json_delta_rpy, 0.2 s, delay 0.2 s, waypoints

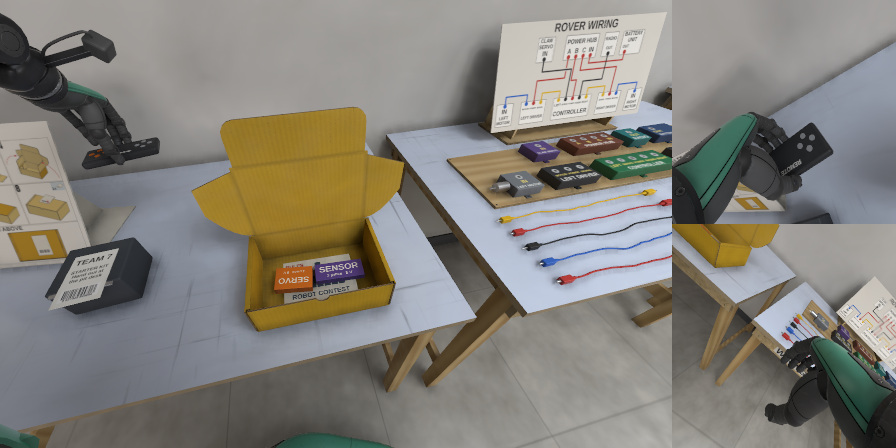R 290 -472 909, 7 4 -100, 87 49 8, 64, tips 15 7 124, 21 86 125, 4 86 125, -13 86 122, -27 88 109. L 544 492 1010, 0 0 -100, -86 -50 0, 49, tips 16 -13 125, 21 -78 125, 4 -78 125, -12 -77 122, -27 -73 109. Base. Head 8 35. Camera 168 14 1241, 69 11 -72, 14 -99 -3

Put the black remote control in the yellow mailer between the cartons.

{"right": {"position": {"x": 0.0, "y": -0.7, "z": -0.5}, "rotation": {"roll": -0.1, "pitch": 0.2, "yaw": -0.8}, "grip": 0.67, "thumb": {"thumb_x": 0.1, "thumb_y": -0.1, "thumb_z": -0.1}, "index": {"index_x": -0.1, "index_y": 0.3, "index_z": -0.1}, "middle": {"middle_x": 0.0, "middle_y": 0.1, "middle_z": 0.0}, "ring": {"ring_x": 0.0, "ring_y": -0.2, "ring_z": 0.0}}, "left": {"position": {"x": 0.7, "y": -0.9, "z": 0.3}, "rotation": {"roll": 0.3, "pitch": -0.2, "yaw": 0.0}, "grip": 0.36, "thumb": {"thumb_x": 2.7, "thumb_y": -46.9, "thumb_z": -16.2}, "index": {"index_x": -0.7, "index_y": 27.7, "index_z": -7.0}, "middle": {"middle_x": 0.3, "middle_y": 14.4, "middle_z": -3.5}, "ring": {"ring_x": 0.4, "ring_y": 7.2, "ring_z": -1.1}, "little": {"little_x": -0.1, "little_y": 0.2, "little_z": 0.0}}, "base": {"forward": -53.4, "left": -65.0, "turn_left": 12.2}}
